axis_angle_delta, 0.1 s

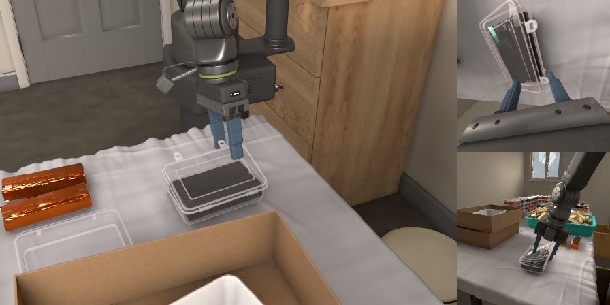R 110 337 71, -2 26 -96, 6 -96 -26, 56. Camera 411 1029 578, -33 -75 -57, -92 40 0

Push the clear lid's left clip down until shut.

position: 0.0 -0.3 -2.0; rotation: 0.95 -0.26 0.17 0.8; gripper: 5.6
